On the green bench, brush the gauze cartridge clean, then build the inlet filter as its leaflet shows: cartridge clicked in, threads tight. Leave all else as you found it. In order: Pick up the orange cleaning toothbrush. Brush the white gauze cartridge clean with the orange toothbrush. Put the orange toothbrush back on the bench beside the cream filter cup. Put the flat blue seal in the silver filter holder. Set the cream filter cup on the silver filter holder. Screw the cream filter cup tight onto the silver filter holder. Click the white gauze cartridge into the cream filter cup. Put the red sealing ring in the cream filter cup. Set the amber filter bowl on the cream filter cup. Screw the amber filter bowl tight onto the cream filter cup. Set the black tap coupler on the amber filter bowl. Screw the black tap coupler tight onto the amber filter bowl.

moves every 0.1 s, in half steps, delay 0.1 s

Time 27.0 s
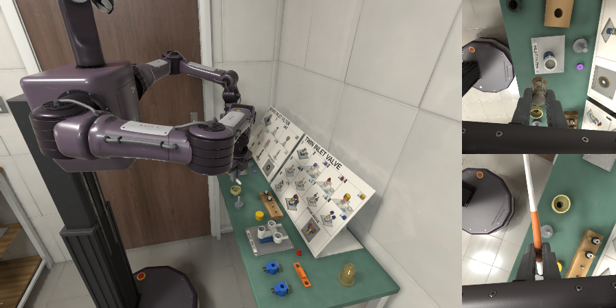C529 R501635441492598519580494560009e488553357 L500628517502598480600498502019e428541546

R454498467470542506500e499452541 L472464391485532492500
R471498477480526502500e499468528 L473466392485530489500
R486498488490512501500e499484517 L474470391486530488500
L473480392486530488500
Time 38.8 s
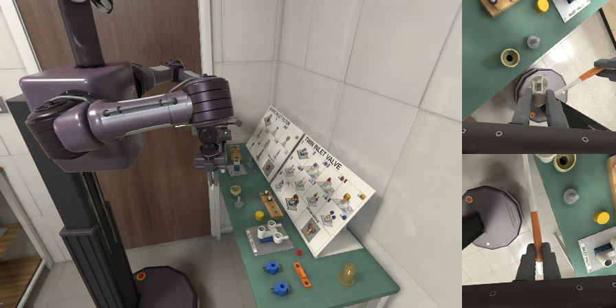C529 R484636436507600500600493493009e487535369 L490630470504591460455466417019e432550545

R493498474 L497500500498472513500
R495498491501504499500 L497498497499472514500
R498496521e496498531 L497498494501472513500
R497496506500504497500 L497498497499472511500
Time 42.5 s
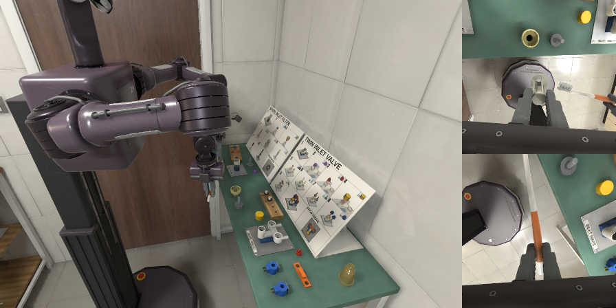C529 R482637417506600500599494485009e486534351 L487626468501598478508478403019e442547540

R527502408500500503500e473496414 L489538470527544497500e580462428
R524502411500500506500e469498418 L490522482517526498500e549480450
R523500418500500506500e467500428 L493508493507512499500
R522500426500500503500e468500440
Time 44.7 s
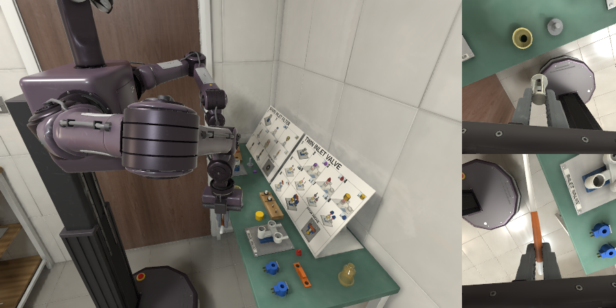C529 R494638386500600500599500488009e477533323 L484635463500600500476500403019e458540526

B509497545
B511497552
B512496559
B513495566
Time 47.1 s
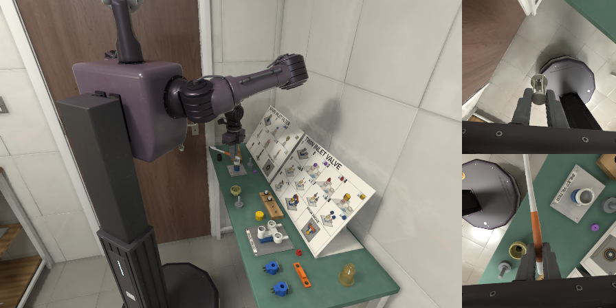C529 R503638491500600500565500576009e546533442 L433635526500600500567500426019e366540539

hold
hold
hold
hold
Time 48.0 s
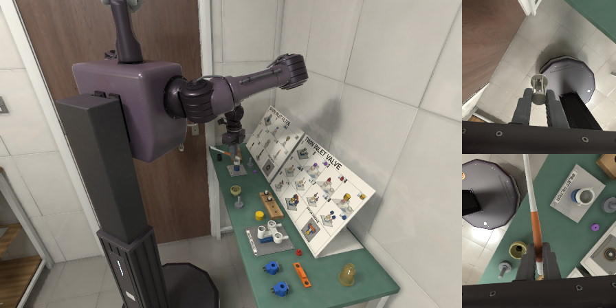C529 R503638491500600500565500576009e546533442 L433635526500600500567500426019e366540539

E373518
E360519
E359519
E371517
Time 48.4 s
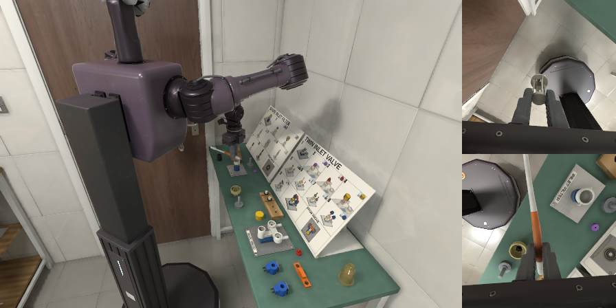C529 R503638491500600500565500576009e546533442 L433635526500600500567500426019e366540539

E395514
E428510
hold
hold
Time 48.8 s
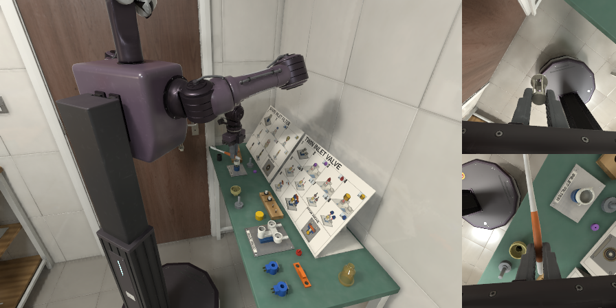C529 R503638491500600500565500576009e546533442 L433635526500600500567500426019e366540539

hold
hold
hold
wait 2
R500500497500490500500
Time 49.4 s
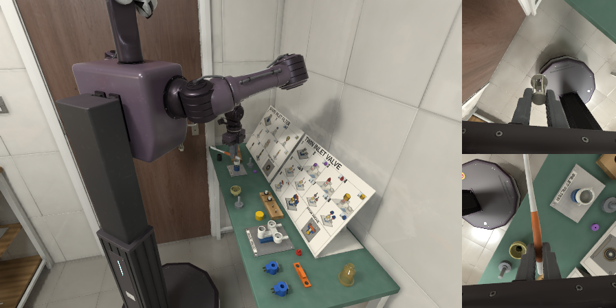C529 R503638491500600500565500576009e546533442 L433635526500600500567500426019e366540539

R500504497500476500500
R500508497500458500500
R500514494500442500500
R501516493500432500500e500508503
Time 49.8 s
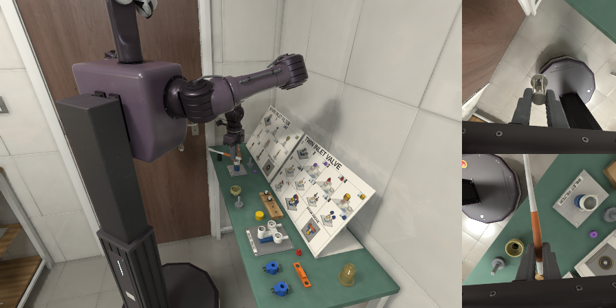C529 R503639491500600500550500587009e545533442 L433635526500600500567500426019e366540539

R501514496503428500500e501514501
R501514496501428499500e507526498
R501516493500428500500e503524503
R501518493500426500500
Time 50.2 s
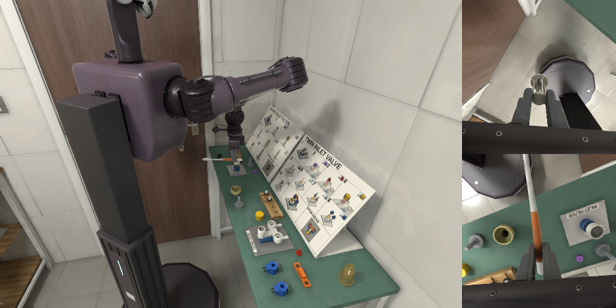C529 R504643490500600500498500600009e546536442 L433635526500600500567500426019e366540539

R501516496501426501500e501512499
R500516494500426500500e501518501
R501514493500426500500
R502514494501426499500e500508503
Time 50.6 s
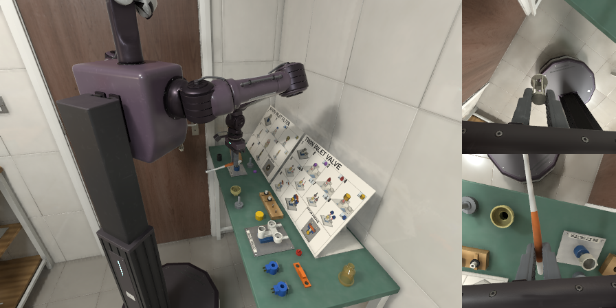C529 R504647489500600500444500583009e547540442 L433635526500600500567500426019e366540539

R502516494501426499500e503518497
R501516496500428500500
R500516494500428500500e500514503
R500514497500426500500e501518501
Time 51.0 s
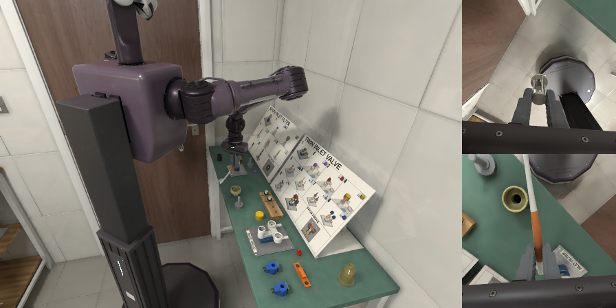C529 R505651488500600500408500540009e547542442 L433635525500600500567500426019e366540539

R501516496500426500500e500510503
R500516494500426500500e500514503
R501516496501426501500e501516499
R502516494500428500500
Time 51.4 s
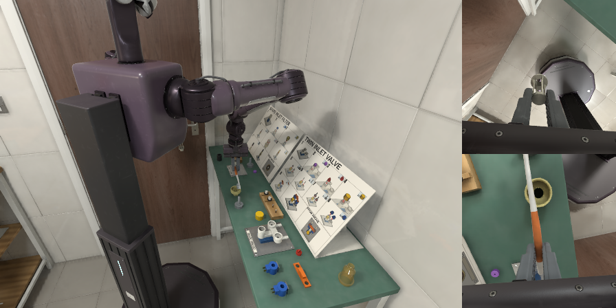C529 R505654488500600500401500484009e547545442 L433635526500600500567500426019e366539539

R501514496500426500500e499510504
R498514496500426500500e500514503
R500518494500426500500e499512501
R501516496500426500500e501514501
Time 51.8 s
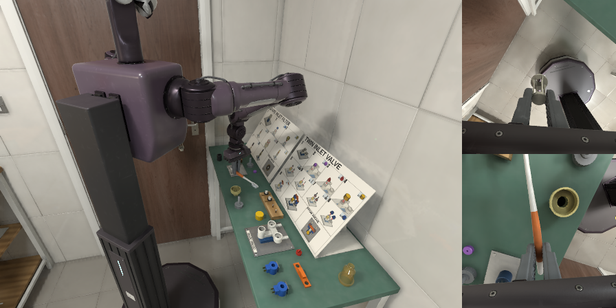C529 R505658487500600500425500434009e547547442 L433635526500600500567500426019e366540539

R501516496500426500500e500516500
R501516496500426500500e496506507
R500516497500428500500e496508507
R499518499500430500500e499514504
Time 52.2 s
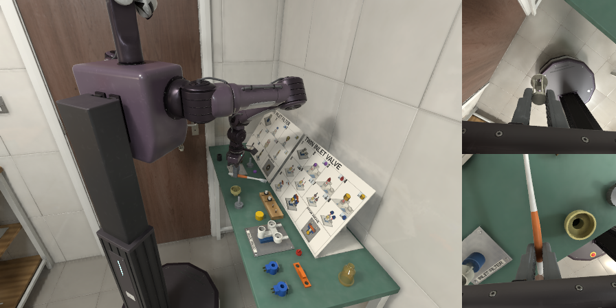C529 R506662487500600500473500404009e547550442 L433635525500600500567500426019e366540539

R500522497500436500500e496514507
R500534497501460499500e495516512
R500540497
R498536496
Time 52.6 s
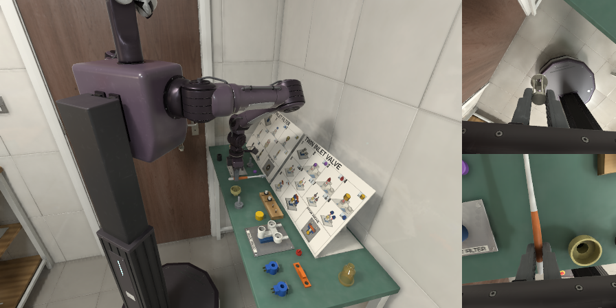C529 R506668487500600500517500401009e546553444 L433635526500600500567500426019e366540539

R499526499
R499516499
R499508499500500500517
hold
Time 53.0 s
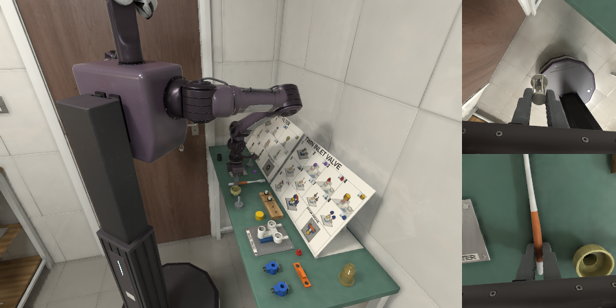C529 R506675486500600500517500402009e545557445 L433635526500600500567500426019e366540539

R499500499
hold
hold
hold
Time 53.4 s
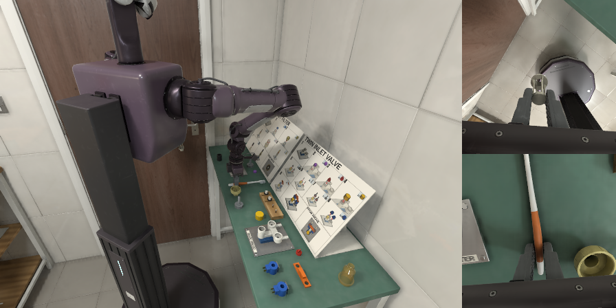C529 R506675486500600500517500402021e545557446 L433635526500600500567500426019e366540539

R499498499
R497490503
R496484510
R497488513
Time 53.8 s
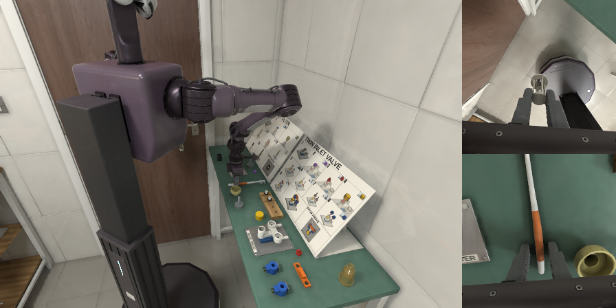C529 R506674487500600500517500402026e545557446 L433635526500600500567500426019e366540539

R497494513
R497496513
R497494513
R498492509
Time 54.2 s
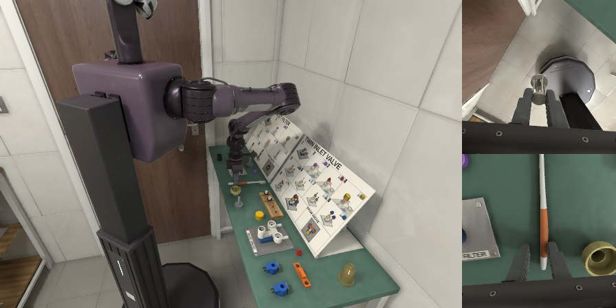C529 R505673490500600500517500402026e544556448 L433635526500600500567500426019e366540539

R498488506
hold
hold
hold
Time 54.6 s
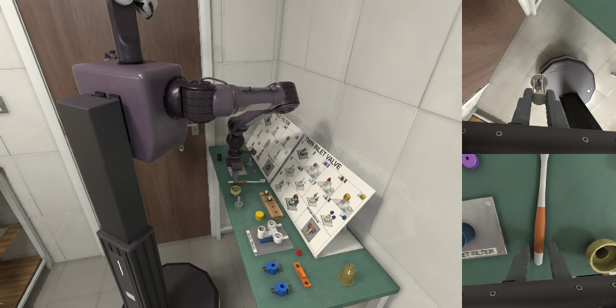C529 R505671492500600500517500402026e544555449 L433635526500600500567500426019e366540539

hold
hold
hold
hold
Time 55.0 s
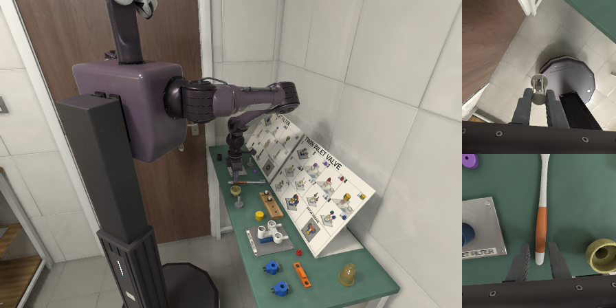C529 R505671492500600500517500402026e544555449 L433635526500600500567500426019e366540539

hold
hold
R500486497501500501514 L509494492500504500500
R501468499501502501500 L525486484500508500500e538478502
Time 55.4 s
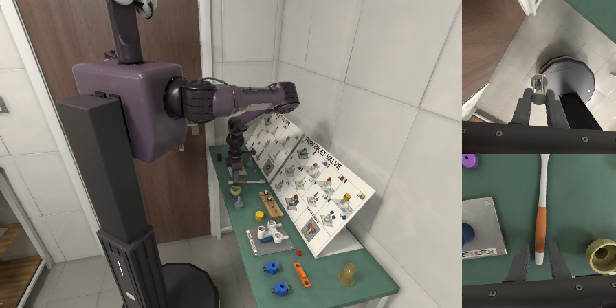C529 R505671492500600500517500402026e544555449 L433635526500600500567500426019e366540539

R509444502500508500500 L548476473500516500500e562464502
R520426504500516500500 L567468463500524500500e574468501
R540424512500520500500 L577466459500526500500e582462495
R562434518499520501500 L573468460500524500500e580460488
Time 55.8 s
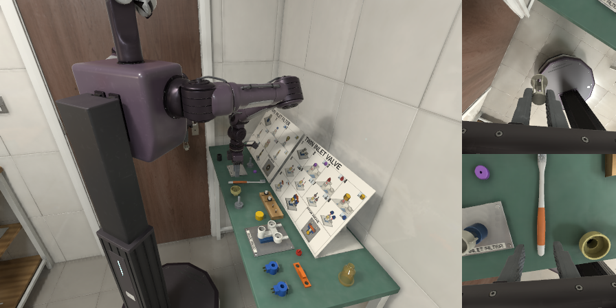C529 R507660493500600501511501401040e546549444 L443630520500600500558500418019e378534539

R574454523499520501500 L553474470500518500500e559472488
R572472524500518500500 L531484480499512499500e535486491
R553484518499512499500 L512492492e514496496
R532490512499506499500
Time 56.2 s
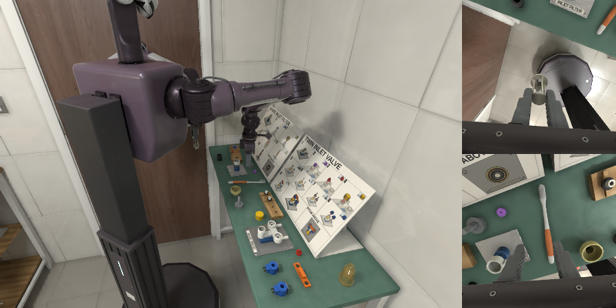C529 R523649497499600500496500400040e549544438 L456625514499600500545500411019e391527536

R512494505 L494498500501500499500
R503498500501502499500
L498498496
hold
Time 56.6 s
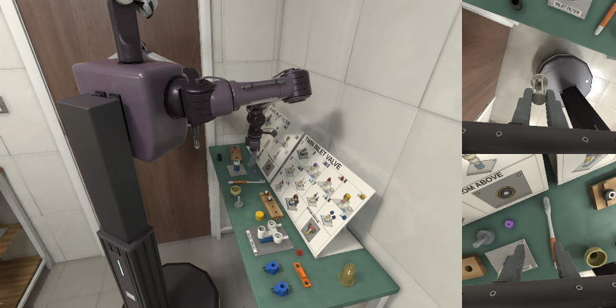C529 R527648499499600500493500400040e549543437 L456625514500600500545500411019e391527536

hold
R496498499
L494500500
L494500500
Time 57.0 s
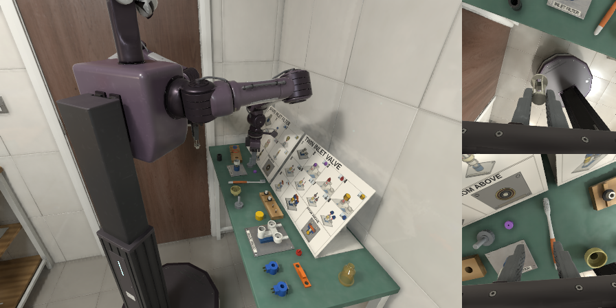C529 R527648499499600500492500400040e549543437 L456625513500600500545500411019e391527536

hold
L497500500
hold
hold
B503500505
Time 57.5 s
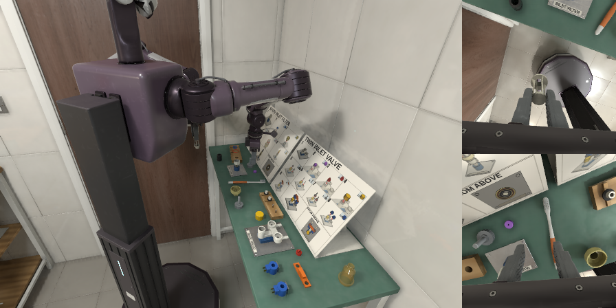C529 R527648499500600500492500400040e549543437 L456625514500600500545500411019e391527536

B510501518
B520502536
B529504550
B534505558
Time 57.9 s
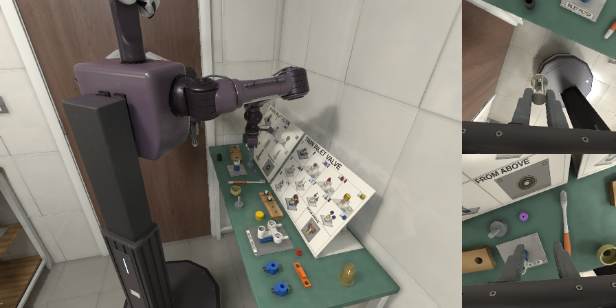C529 R524648511499600501500501400040e550543449 L451624521500600501552501414019e386528539

B534505558
B529503550
B521502536
B510501518
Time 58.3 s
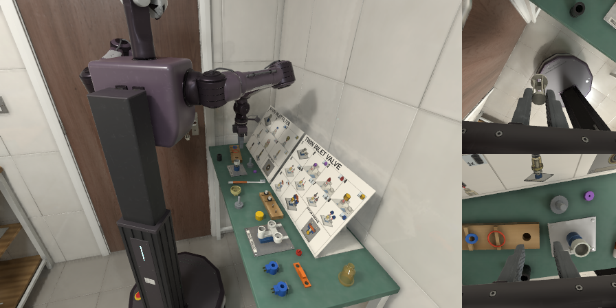C529 R512649543500600499517500401040e548543484 L438626541500600499565499424019e371528545

hold
hold
L501498497
hold
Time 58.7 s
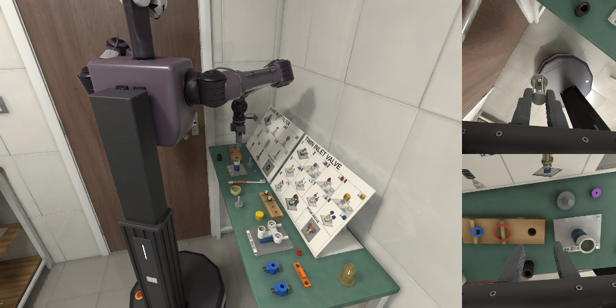C529 R510648543500600500518501402040e547543490 L437624539500600501566500425019e369527546

hold
hold
hold
hold
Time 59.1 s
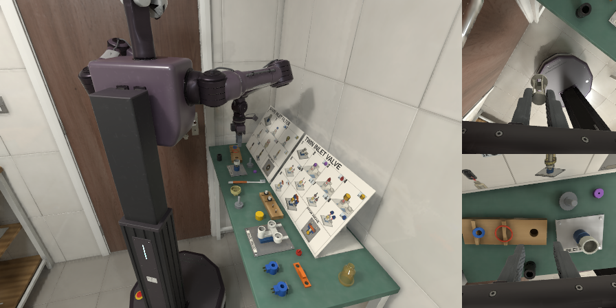C529 R510648545499600500518500402040e547543490 L437625541500600500566500425019e369527546

hold
R498498501500510500500
R497500507500524500500
R495500511500544500500
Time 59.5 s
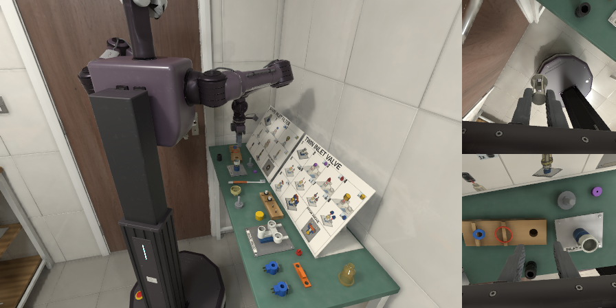C529 R510648545499600500512500401040e547543490 L437625540500600500566500425019e369527546

R494500513500560500500
R496500515500570500500
R496500515500574500500
R496500515500574500500
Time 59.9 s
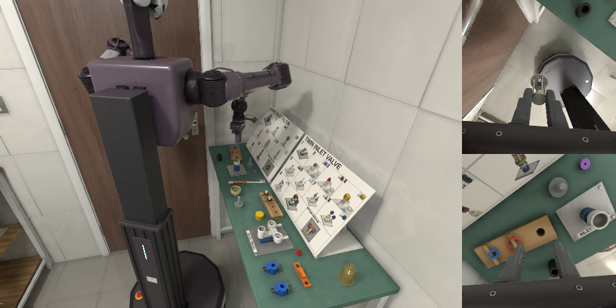C529 R510649548499600500466500406040e546546492 L437625541500600500566500425019e369527546

R496502515499576498500
R494502516499576498500
R495500518500574500500
R497500517500574500500e489510512
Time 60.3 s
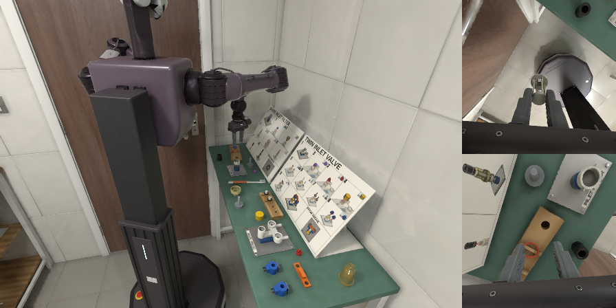C529 R509649552500600500420499440040e544550494 L437625541500600500566500425019e369527546

R496500515502574499500e486508519
R494500516502576499500
R496502515500576500500
R496502515500574500500
